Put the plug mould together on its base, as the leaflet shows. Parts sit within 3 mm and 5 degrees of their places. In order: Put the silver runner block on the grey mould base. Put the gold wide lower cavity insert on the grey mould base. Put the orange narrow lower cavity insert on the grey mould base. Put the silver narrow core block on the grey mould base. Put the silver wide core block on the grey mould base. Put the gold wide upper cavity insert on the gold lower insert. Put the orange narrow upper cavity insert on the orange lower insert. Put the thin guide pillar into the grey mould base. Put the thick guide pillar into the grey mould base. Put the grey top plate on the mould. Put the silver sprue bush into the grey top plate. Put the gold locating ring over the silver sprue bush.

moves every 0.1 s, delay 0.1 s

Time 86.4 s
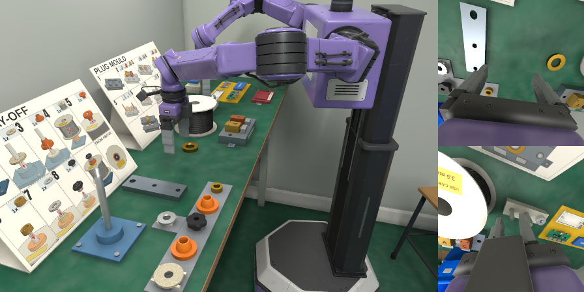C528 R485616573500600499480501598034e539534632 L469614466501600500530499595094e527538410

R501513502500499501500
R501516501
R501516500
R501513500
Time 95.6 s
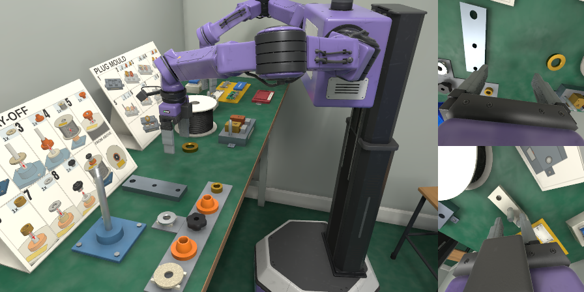C528 R489617585499600499433500575038e548539641 L469614466501600500530499595094e527537410

R500516500
R501516500
R501513500
hold
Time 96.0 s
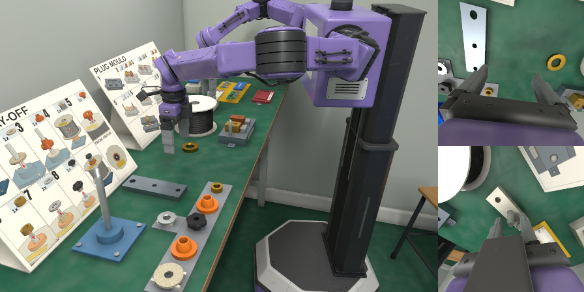C528 R489621585500600499433500575038e547541640 L469614466501600500530499595094e527537410

R500503501500500500500
hold
R500500500500500500462
hold
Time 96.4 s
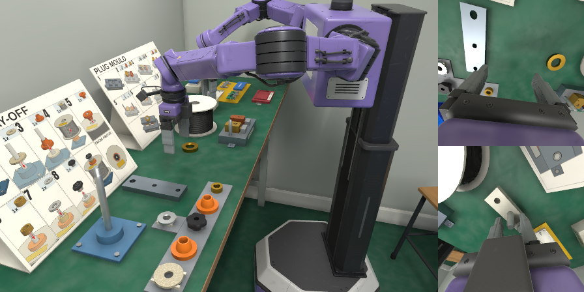C528 R489623585500600500433500575038e546541640 L469614466501600500530499595094e527537410

hold
hold
hold
R500496500
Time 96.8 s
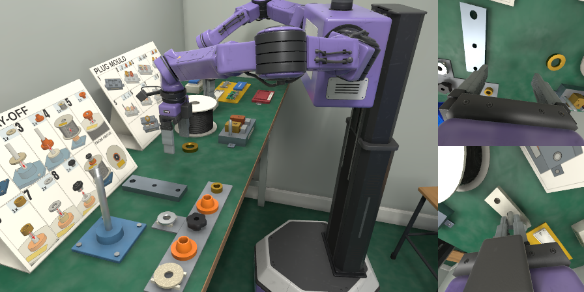C528 R489623585500600500433500575015e546541640 L469614466501600500530499595094e527537410

R500491500
R500483500
R500477499
R500472500e505493502
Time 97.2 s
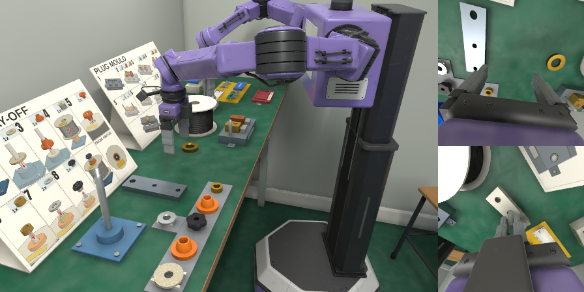C528 R489620585500600499433500575015e547540640 L469614466501600500530499595094e527537410

R500472500
R500475501
R501482500
R500489500
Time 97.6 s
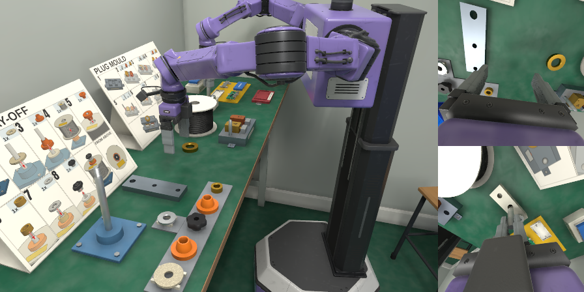C528 R489611585500600499433500575015e549538641 L469614466501600500530499595094e527537410

hold
hold
R500499500
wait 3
R503497496
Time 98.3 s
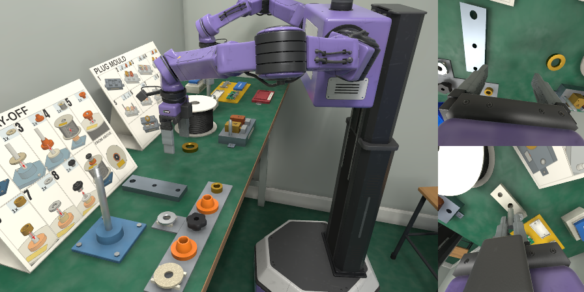C528 R489609585500600500433500575015e549537641 L469614466501600500530499595094e527537410

R508494491
R517493480
R525494469
R532496459e491492491
